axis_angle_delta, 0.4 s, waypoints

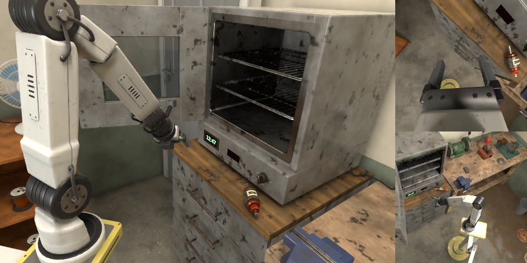R 487 -123 181, 63 -14 -77, 3 -98 20, 67. Camera -247 -339 610, 88 17 -45, 21 -98 3

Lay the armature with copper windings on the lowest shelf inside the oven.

position: -3.1 -13.6 -5.1; rotation: -0.09 -0.39 -0.92 4.6
